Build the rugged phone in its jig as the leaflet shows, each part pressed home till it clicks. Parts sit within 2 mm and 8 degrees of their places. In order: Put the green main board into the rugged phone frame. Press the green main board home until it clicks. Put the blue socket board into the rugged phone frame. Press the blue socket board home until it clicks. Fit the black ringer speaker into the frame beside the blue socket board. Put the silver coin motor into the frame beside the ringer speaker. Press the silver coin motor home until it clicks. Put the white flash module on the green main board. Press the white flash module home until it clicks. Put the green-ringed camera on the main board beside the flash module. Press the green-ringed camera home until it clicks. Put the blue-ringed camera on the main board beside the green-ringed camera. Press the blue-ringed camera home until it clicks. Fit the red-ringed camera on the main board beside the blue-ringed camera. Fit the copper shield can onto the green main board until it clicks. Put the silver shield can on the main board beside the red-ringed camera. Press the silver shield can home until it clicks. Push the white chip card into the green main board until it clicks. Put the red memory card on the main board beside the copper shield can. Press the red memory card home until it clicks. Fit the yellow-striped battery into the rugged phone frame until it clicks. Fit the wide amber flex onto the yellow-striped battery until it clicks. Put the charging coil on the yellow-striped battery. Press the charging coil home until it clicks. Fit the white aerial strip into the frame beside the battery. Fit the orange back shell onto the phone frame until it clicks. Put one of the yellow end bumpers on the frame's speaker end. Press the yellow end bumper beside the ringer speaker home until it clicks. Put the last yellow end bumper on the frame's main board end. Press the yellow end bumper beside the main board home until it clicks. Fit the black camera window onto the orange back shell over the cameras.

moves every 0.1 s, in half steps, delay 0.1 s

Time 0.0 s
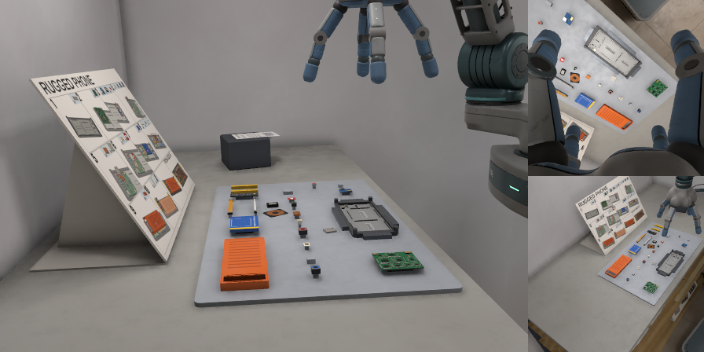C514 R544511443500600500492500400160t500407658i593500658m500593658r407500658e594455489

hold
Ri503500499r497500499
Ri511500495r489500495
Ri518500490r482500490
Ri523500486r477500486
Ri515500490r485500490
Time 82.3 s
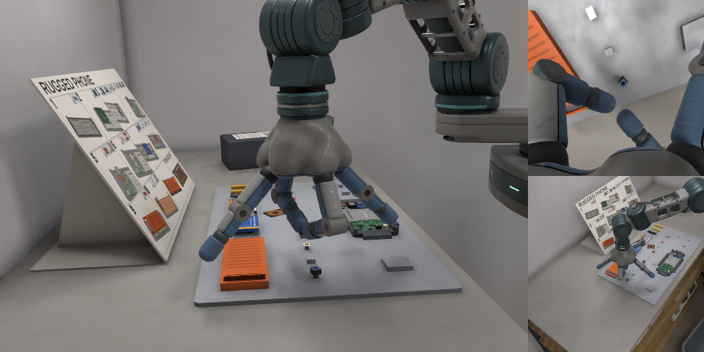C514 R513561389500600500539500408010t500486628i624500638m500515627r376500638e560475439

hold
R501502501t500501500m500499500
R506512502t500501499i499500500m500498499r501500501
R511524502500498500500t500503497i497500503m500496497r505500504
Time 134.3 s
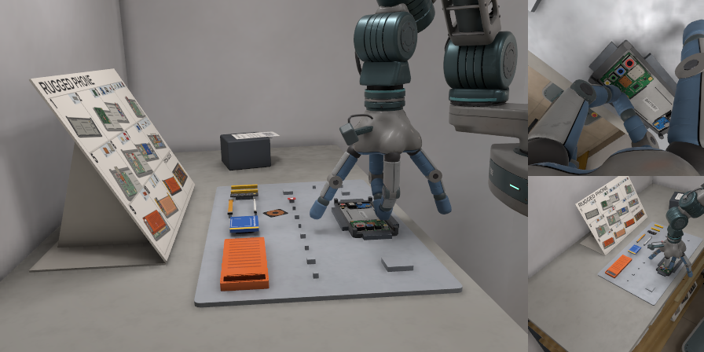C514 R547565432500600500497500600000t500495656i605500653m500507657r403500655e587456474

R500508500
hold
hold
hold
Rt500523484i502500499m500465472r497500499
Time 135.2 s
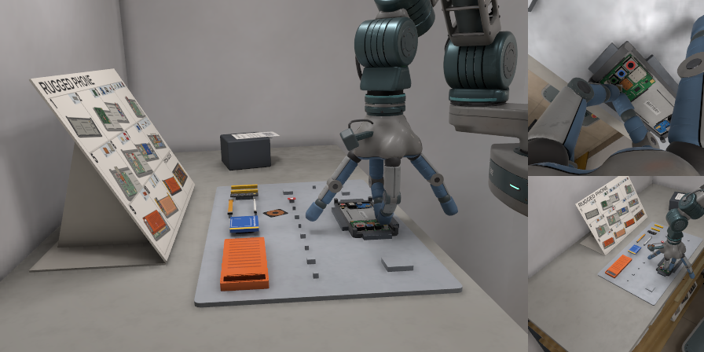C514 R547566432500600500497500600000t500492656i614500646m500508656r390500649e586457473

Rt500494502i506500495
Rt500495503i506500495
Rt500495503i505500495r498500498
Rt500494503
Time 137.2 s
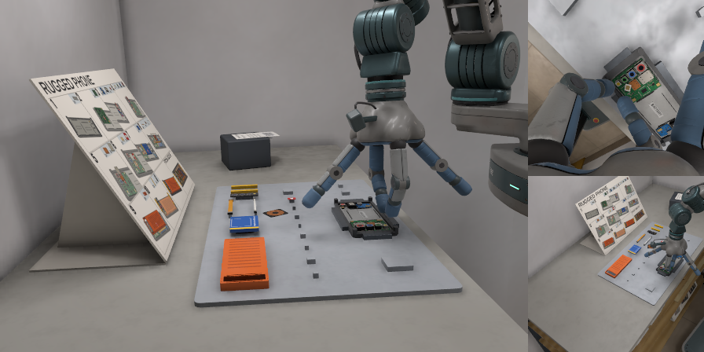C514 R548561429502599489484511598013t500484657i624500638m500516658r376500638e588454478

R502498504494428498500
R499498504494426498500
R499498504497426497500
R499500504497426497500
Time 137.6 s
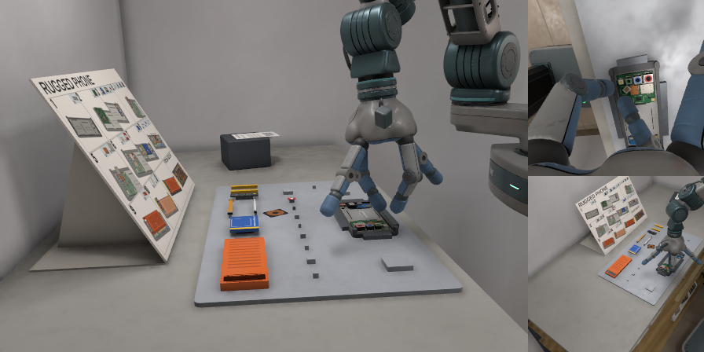C514 R549561430508599488443515580013t500484657i624500638m500516658r376500638e586455479

R499502504497424495500
R499502504497424495500e480518490
R500502503498426496500
R502502504498432496500
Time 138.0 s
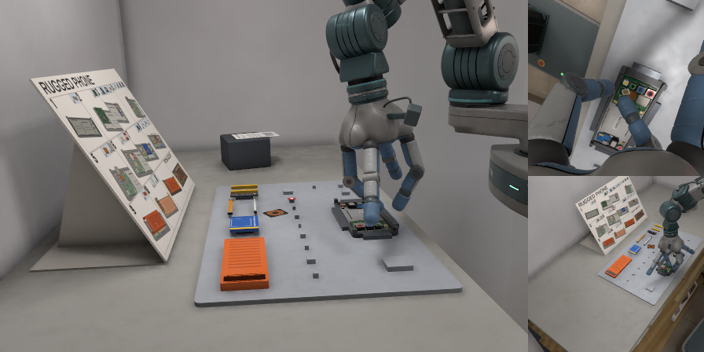C514 R549561431518598494407519531013t500484657i624500638m500516658r376500638e581457476

R500504503500448497500
R499506501500466497500
R500512500501484499500
R500520500
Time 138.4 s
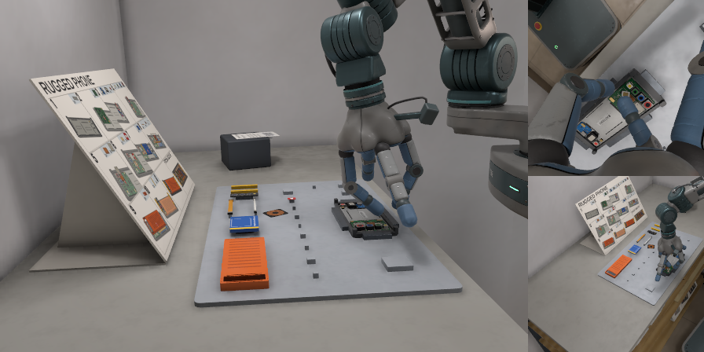C514 R549562432521598500402521497013t500484657i624500638m500516658r376500638e579459474

R500518500
R500510500
hold
hold
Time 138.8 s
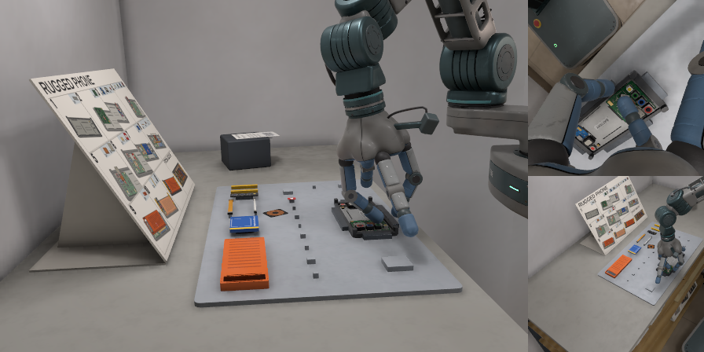C514 R549565432521598501402521497013t500484657i624500638m500516658r376500638e578461472

hold
hold
R500502500
hold
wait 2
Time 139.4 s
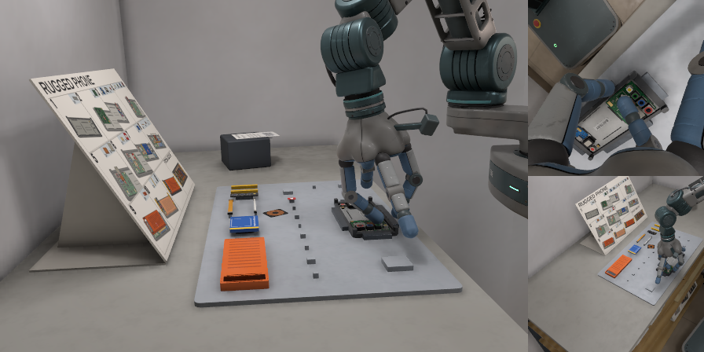C514 R549565432521598501402521497012t500484657i624500638m500515658r376500638e578461472

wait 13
R500502500
hold
R501502501
hold
R503500503
hold
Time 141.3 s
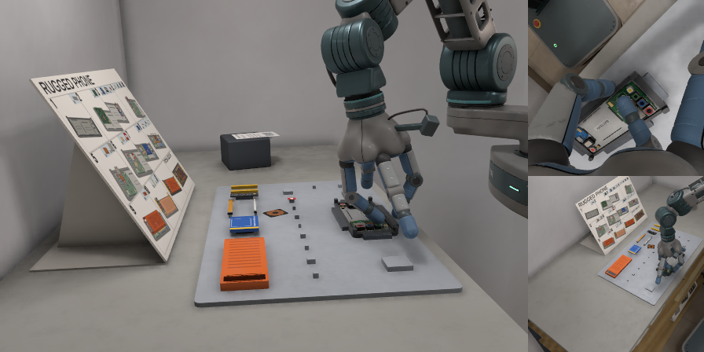C514 R549566432521598501402521497012t500484657i624500638m500515657r376500638e578461472

R504502501
hold
R501500501
R501500501
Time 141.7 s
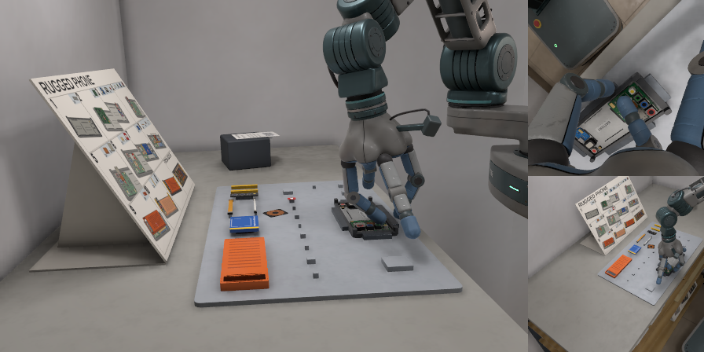C514 R550566432521598501402521497012t500484657i624500638m500515657r376500638e578460472

hold
hold
hold
hold
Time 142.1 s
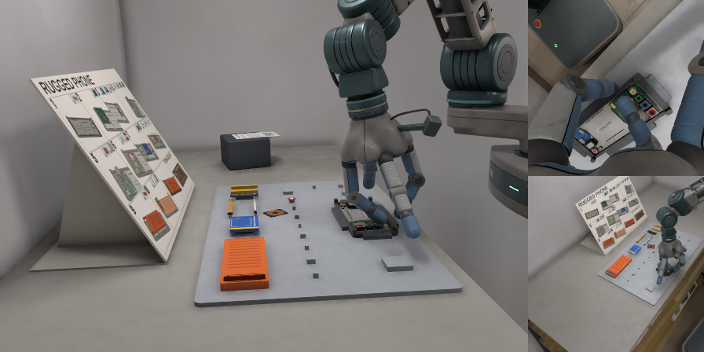C514 R550566432521598501402521497012t500484657i624500638m500515657r376500638e578460472

hold
hold
hold
R500496500
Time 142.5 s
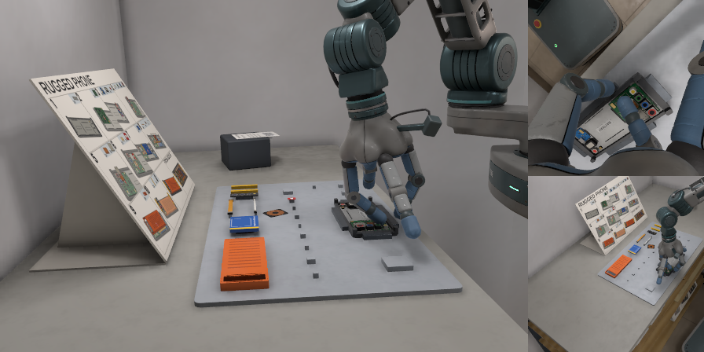C514 R550566432521598501402521497012t500484657i624500638m500515657r376500638e578460472

R500490500
R496484499
R493482499
R490484499
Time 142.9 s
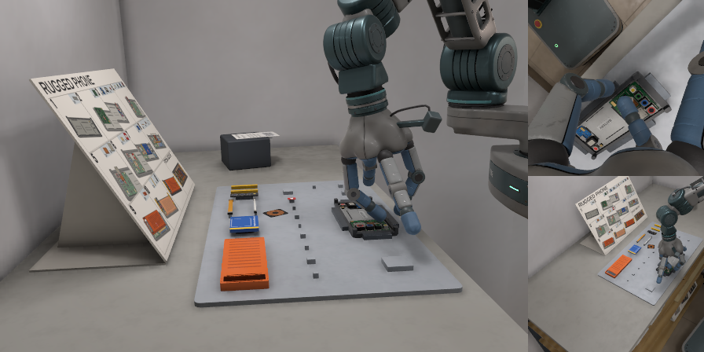C514 R550564432521598500402521497012t500484657i624500638m500515657r376500638e579460473

R490488499
R493494499
hold
hold
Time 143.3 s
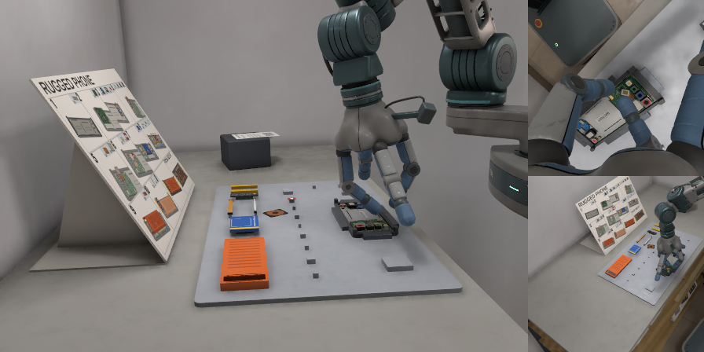C514 R548561432521598500402521497012t500484657i624500638m500515657r376500638e578459473

R497500500499500504500
R496500502499500510500
R494498500500500518500
R491498498499500528500
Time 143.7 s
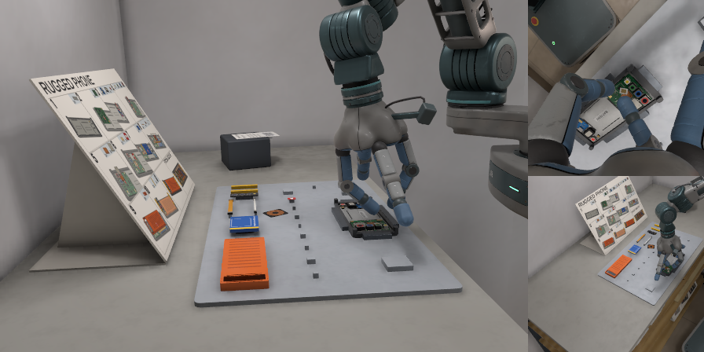C514 R547561432518598500402518497012t500484657i624500638m500515657r376500638e580459474

R489498498499500534500
R487500499499500534500
R487502499501500533500
R487504499501500533500
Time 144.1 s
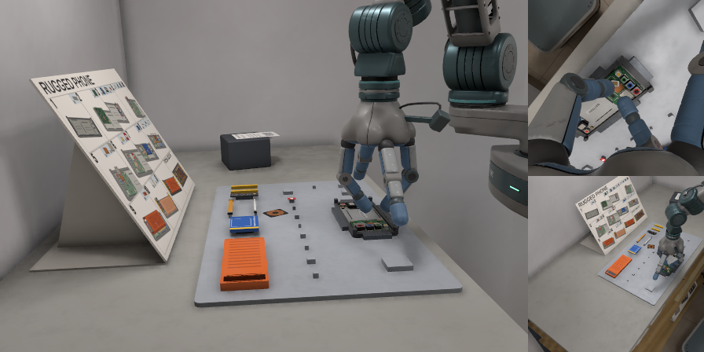C514 R544561432496600499400496497012t500484657i624500638m500515657r376500638e588455475

R489506498498500533500
R490506499499500531500
R492504501500500524500
R494504500500500516500
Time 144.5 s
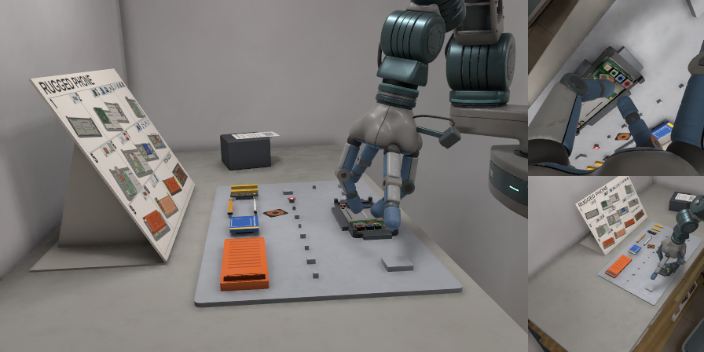C514 R541562432473596499404473497012t500484657i624500638m500515657r376500638e594454475

R497508500
R500510500
R500510500
R501506501
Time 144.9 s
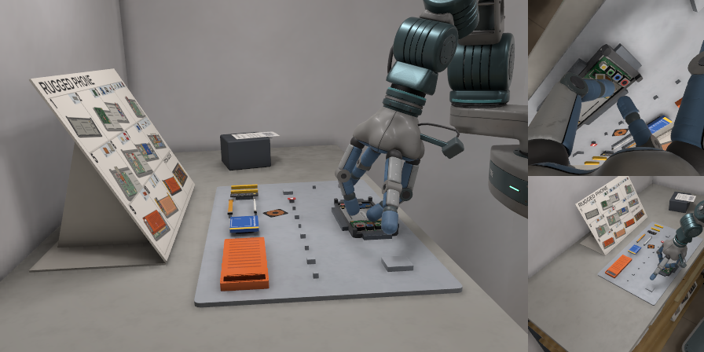C514 R540564432466594499406466497012t500484657i624500638m500515657r376500638e595454473

R503502500
R506500500
R506500500
R504500501
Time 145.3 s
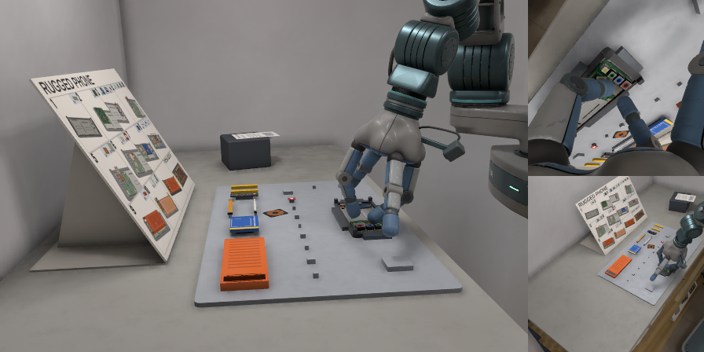C514 R540565431466594499406466497012t500484657i624500638m500515657r376500638e595454473

R504502501
R506502500
R506500500
R506500500
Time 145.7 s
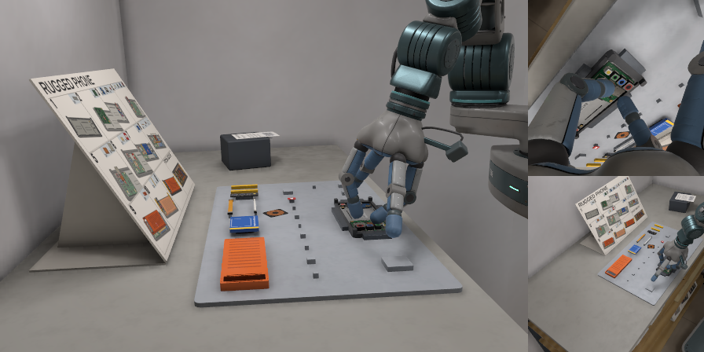C514 R541565432466594499406466497012t500484657i624500638m500515657r376500638e595454473

hold
R503500500
R503502500
hold
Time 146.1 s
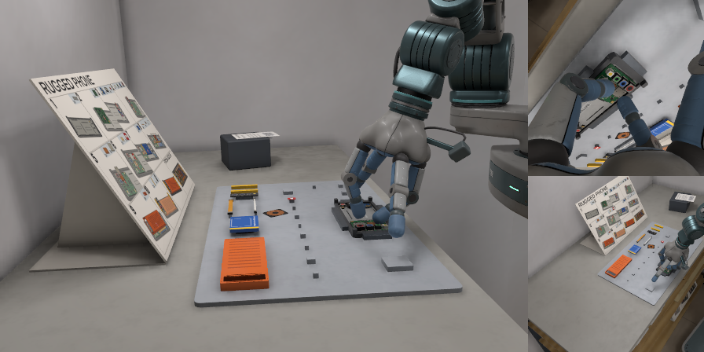C514 R542565432466594499406466497012t500484657i624500638m500515657r376500638e596454473

hold
R500502500
R501502501
hold
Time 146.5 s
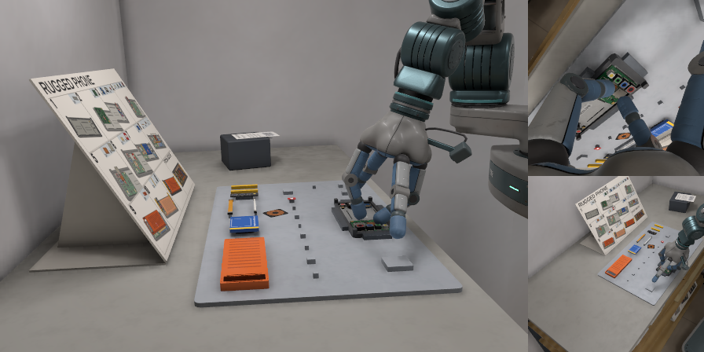C514 R543565432466594499406466497012t500485657i624500638m500515657r376500638e596454473

hold
R500500500
R500496500
R499492499t500499501
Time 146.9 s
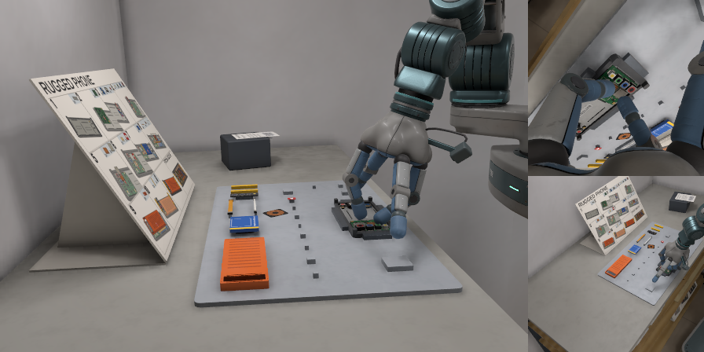C514 R543565432466594499406466497012t500485657i624500638m500515657r376500638e596454473

R494488500501500496500
R489484504502500489500
R485482505500500482500t500501500
R485484508500500479500
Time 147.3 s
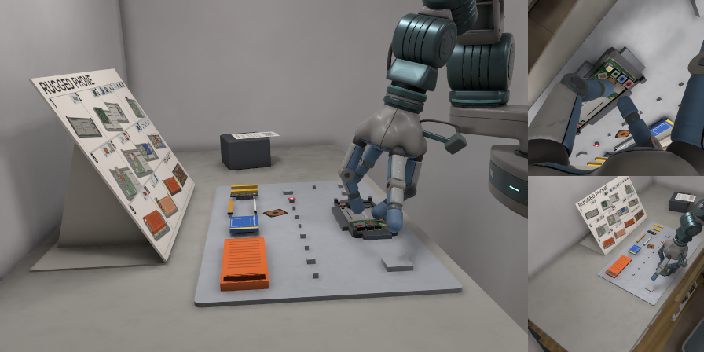C514 R542563432470595499405470497013t500484658i624500638m500515657r376500638e595454474

R490490505
hold
hold
R500500500499500499500
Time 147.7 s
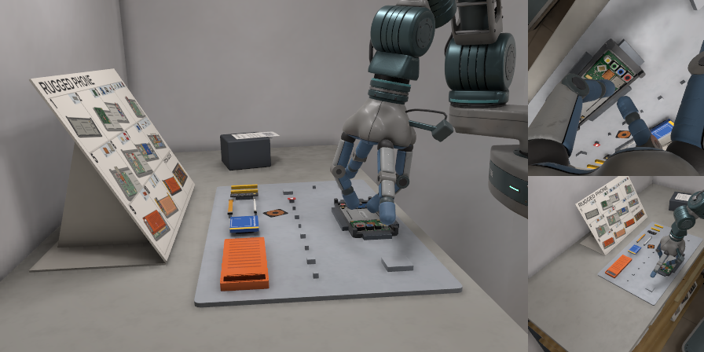C514 R540561433479598499402479497012t500485658i624500638m500515657r376500638e592454476

hold
R500500500500500500500
hold
R503502500500506500500
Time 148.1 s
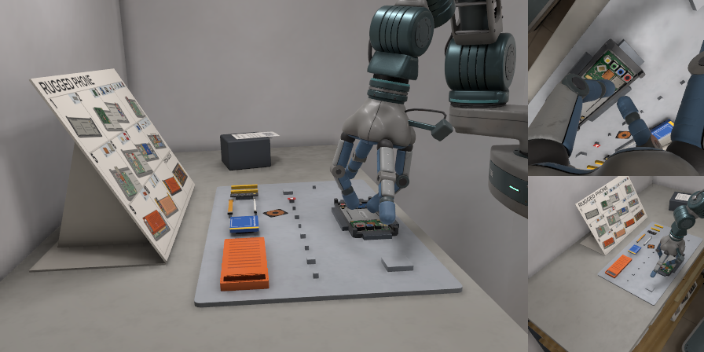C514 R540561433479598499402479497012t500485658i624500638m500515657r376500638e592454476

R504504501500514500500e504508496
R508506499500524500500
R511508499500534500500
R513510498501538501500
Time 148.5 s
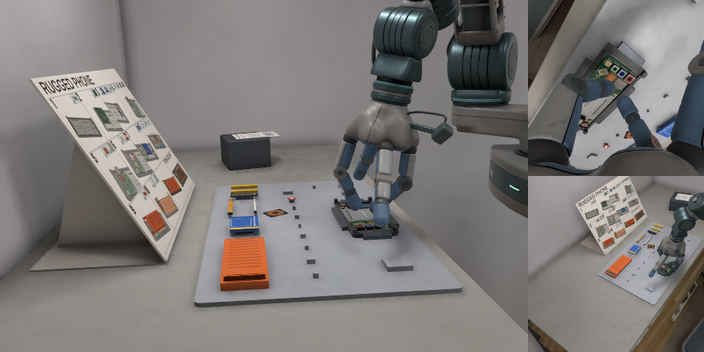C514 R541562433479598502403479510012t500485658i624500638m500515657r376500638e593455475

R513510498501538501500
R511506499500530500500
R506506500500518500500
R501508501500508500500
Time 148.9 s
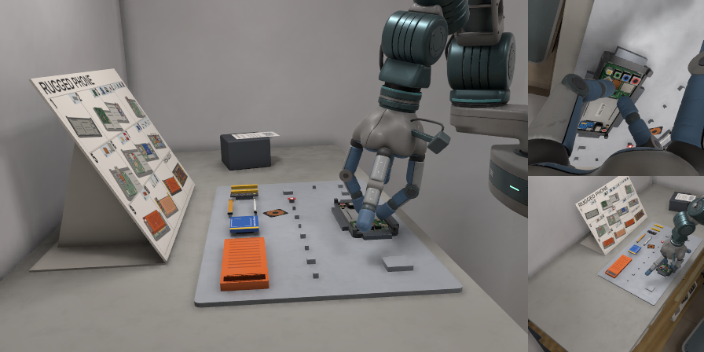C514 R544563433480598507408479534012t500485658i624500638m500515657r376500638e593456472

R500510500
R500510500
R500508500
hold
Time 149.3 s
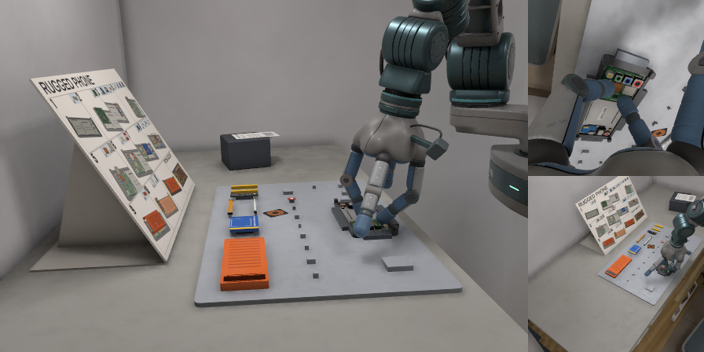C514 R544566433480598508409479536011t500485658i624500638m500515657r376500638e592456471

Rt500499500
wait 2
R500502500500486500500
R499502499500474500500t500498500
R499502499500468500500
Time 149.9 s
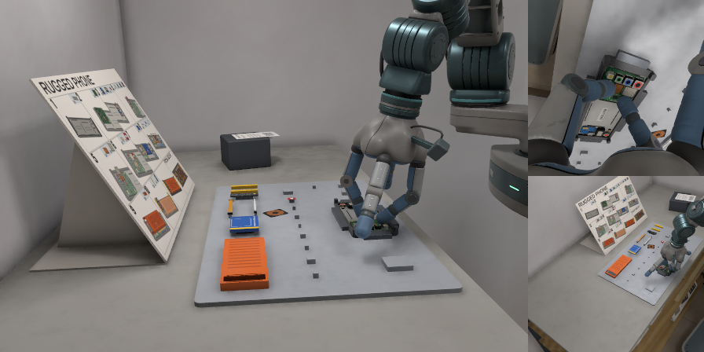C514 R544566433480598507408479532011t500486657i624500638m500515657r376500638e592456471

R499500499500468500500t500498501
R500500500500468500500
R501502499500466500500t500498501
R501502499500466500500t500498501
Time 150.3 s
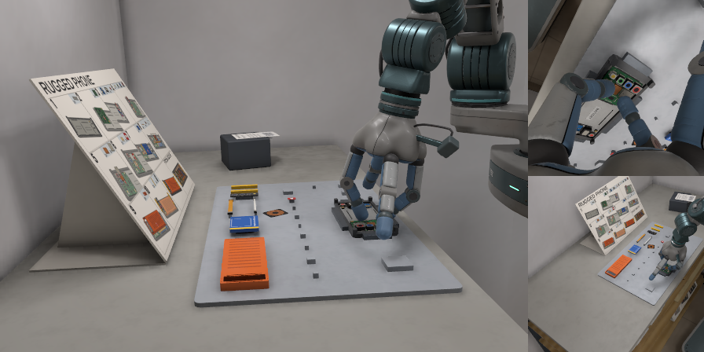C514 R544566432479598502403479509012t500485657i624500638m500515657r376500638e592455473

R499500499500468500500
R499500499500468500500
R499502499500470500500t500498502
R501502499500482500500
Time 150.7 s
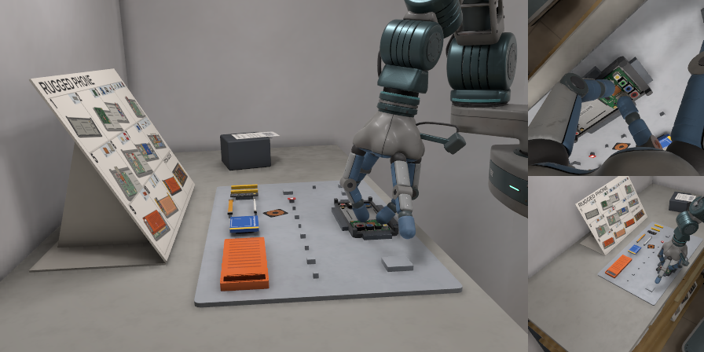C514 R544566432479598497403479485012t500484657i624500638m500515657r376500638e593455475

hold
R500498500
R499492501t500497501
R493486502500510500500
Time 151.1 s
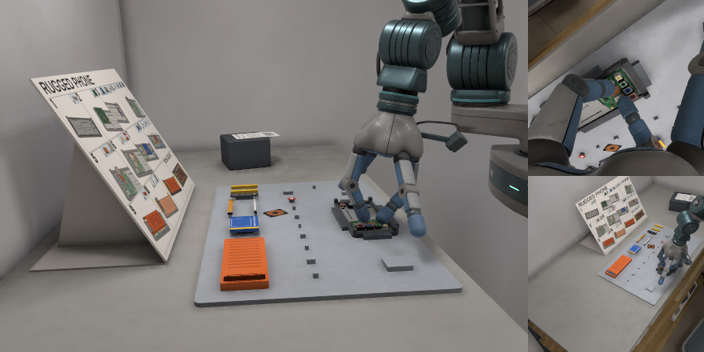C514 R544565432480598495405479477012t500485658i624500638m500515657r376500638e593454476

R487482502500520500500t500500499
R483482504500528500500
R483484507500528500500t500502499
R489490504500518500500
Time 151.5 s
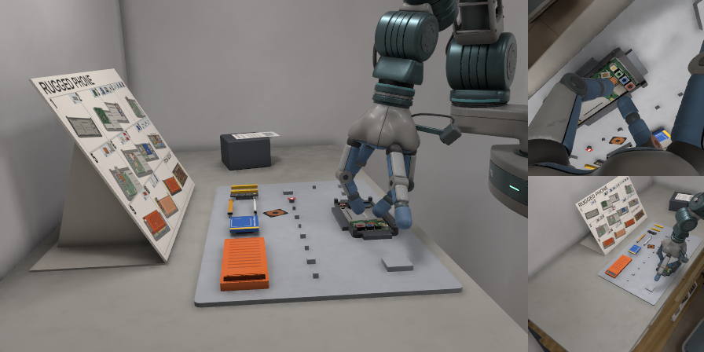C514 R541562432479598498403479489013t500483658i624500638m500515657r376500638e593454476

R496496502500508500500
hold
R500500500
hold
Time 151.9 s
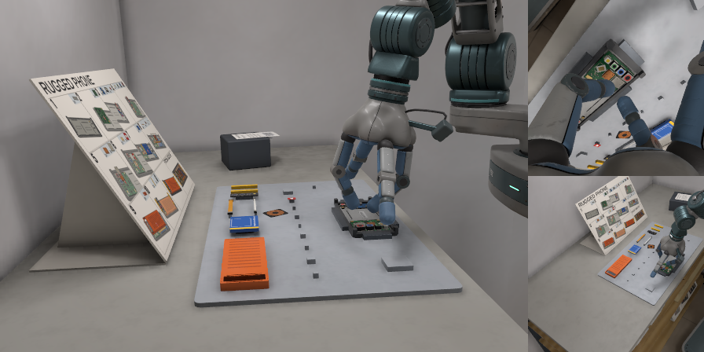C514 R540561433479598499402479497012t500485657i624500638m500515657r376500638e592454476

R503500500500500503500
R504502501500500506500
R507506501501500511500
R510510501500500516500
R513510501500498516500
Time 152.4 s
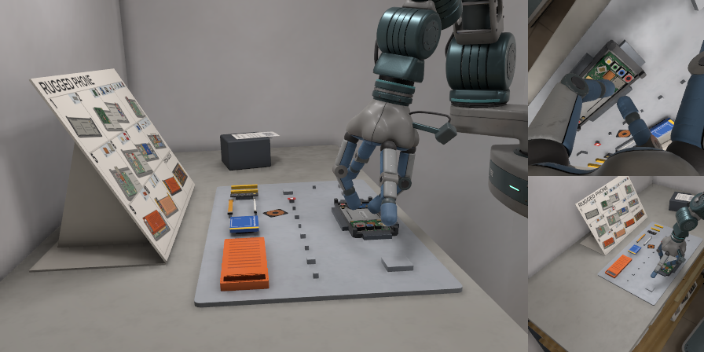C514 R541561433475597500403475497012t500485657i624500638m500515657r376500638e594453476

R511508502500500516500e523504499
R509506502499500513500
R507504501501500508500
R503506500
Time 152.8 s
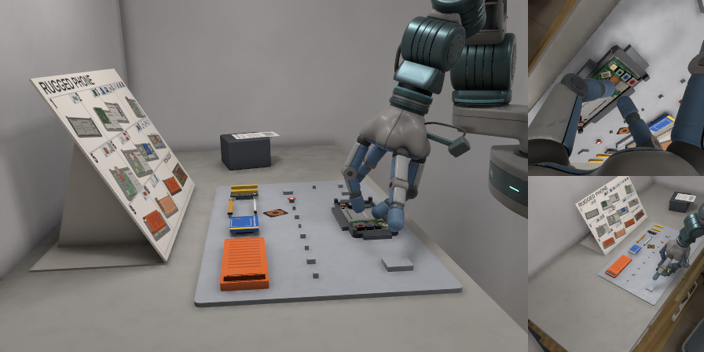C514 R543563433464593499407464497012t500485657i624500638m500515657r376500638e598454475

R501510499
R500510500
R500508500
R500504500499500501500
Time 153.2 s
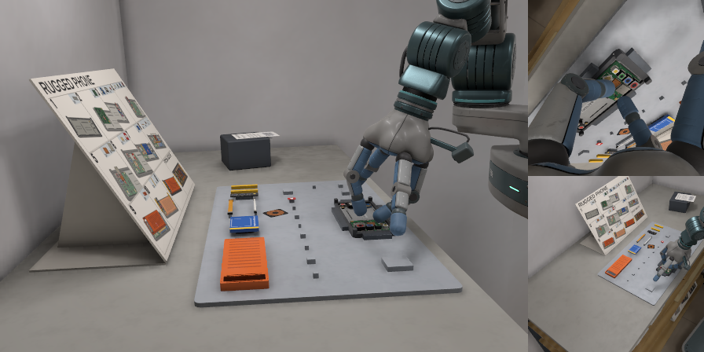C514 R543565433463593499407463497012t500485657i624500638m500515657r376500638e598454474

R500502500
hold
R500500497
R500500494
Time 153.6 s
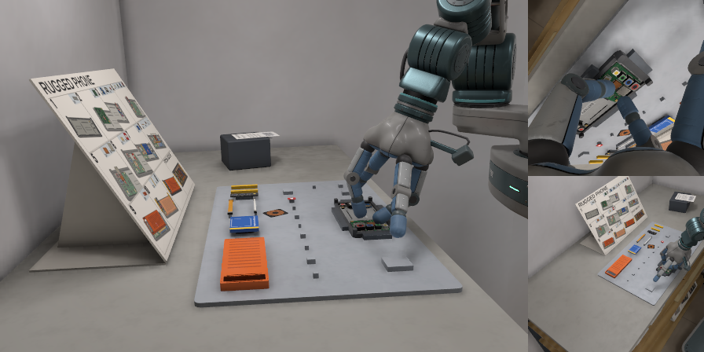C514 R543565433462593499407462497012t500485657i624500638m500515657r376500638e598454474

R500500494t500499500
R500500497501500496500
R500500497499500492500
R499502499499500489500
